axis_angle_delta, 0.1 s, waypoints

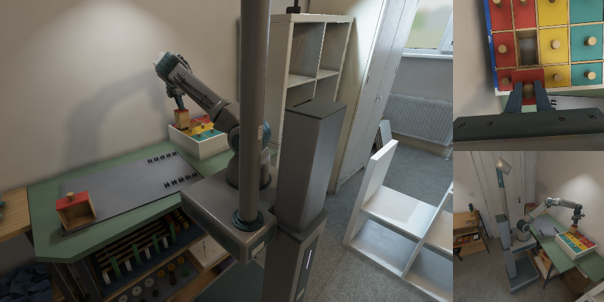R 705 -144 235, -1 -25 -97, -100 3 0, 19. Base. Camera -382 501 617, 65 -59 -48, -68 -74 -2

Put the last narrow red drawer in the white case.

position: 0.0 0.0 -0.2; rotation: -0.02 -0.08 1.00 0.6; gripper: 0.0
base: 0.0 0.0 0.0
